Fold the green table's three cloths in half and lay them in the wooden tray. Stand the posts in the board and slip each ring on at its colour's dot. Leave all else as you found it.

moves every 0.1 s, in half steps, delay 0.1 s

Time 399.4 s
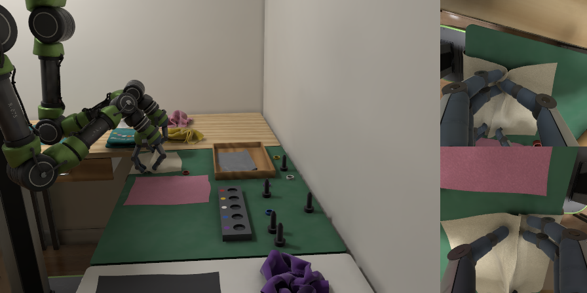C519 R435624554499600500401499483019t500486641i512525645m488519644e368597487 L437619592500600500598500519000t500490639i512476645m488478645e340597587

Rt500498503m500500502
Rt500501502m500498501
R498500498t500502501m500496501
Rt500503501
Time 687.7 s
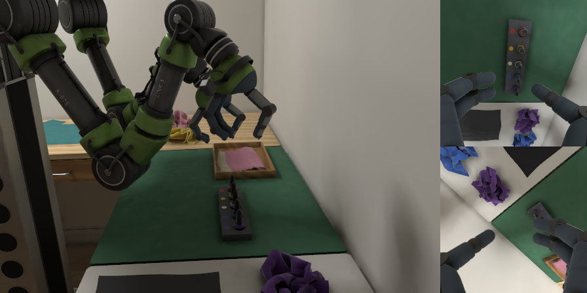C519 R508555422515599501417512554058t500462637i512538639m488537639e442576444 L496576483510600501599490505055t500537636i512465638m488465637e425575531

R493500507t500473502i500523502m500523502 L491496524t500526502i500476503m500476503
R493502507t500481501i500518501m500518501 L490496528500498500500t500521501i500476501m500476501
R493502509m500512501 L488496530
R493502509t500494500i500508500m500508500 L488496530t500507500i500491500m500491500
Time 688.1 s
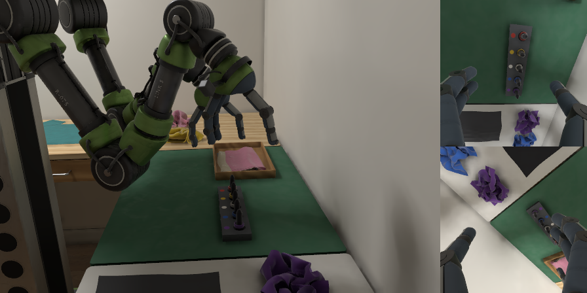C519 R508556423515599501417512554119t500430646i512566647m488566647e442576444 L495576487510600501599490505116t500568646i512435647m488435647e424576533

R491500509500498500500 L489496532
R491500509 L489496532500498498500
R491502509 L489496532
R493502509 L489496532
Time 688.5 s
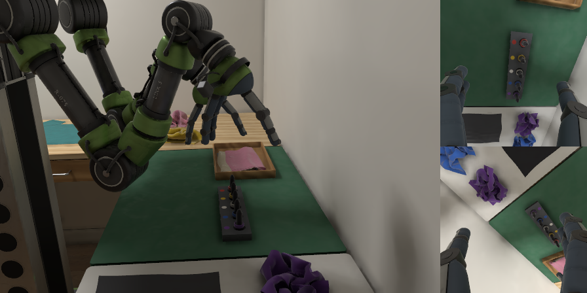C519 R507556424515599501416512553126t500425645i512575647m488574647e441577445 L494576492510599500599490506126t500575646i512426647m488426647e423578535

R493502507500498498500 L489496532
R493502507 L489496532
R491502509 L489494532
R491502509 L487494532500498500500
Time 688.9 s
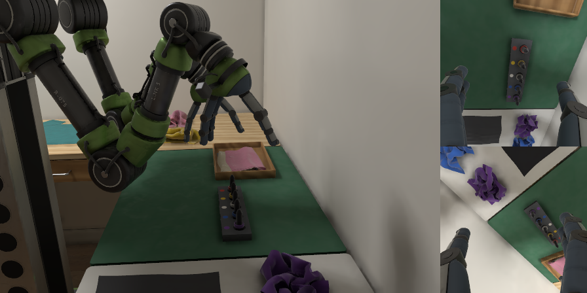C519 R506557425515599501416512552126t500424645i512575647m488574647e440578445 L492575496511599500599489506126t500575646i512426647m488426647e421579538

R491502509498498500500 L487496532
R493502509 L487496532
R493502509 L489496532
R493502509 L489496532
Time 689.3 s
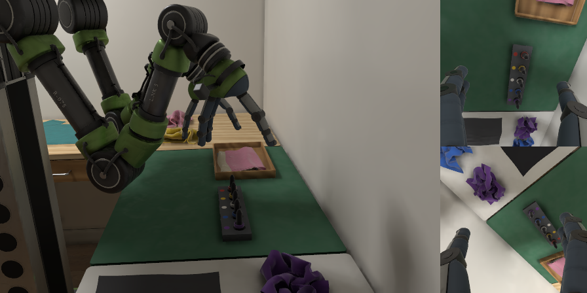C519 R505558427515599501415513552126t500424645i512575647m488574647e438578447 L491574502511599500599489507126t500575646i512426647m488426647e420581541

R491502509500498500500 L489496532500498500500
R491502509 L488496530
R491502509 L488494530500498498500
R493502509 L489494532
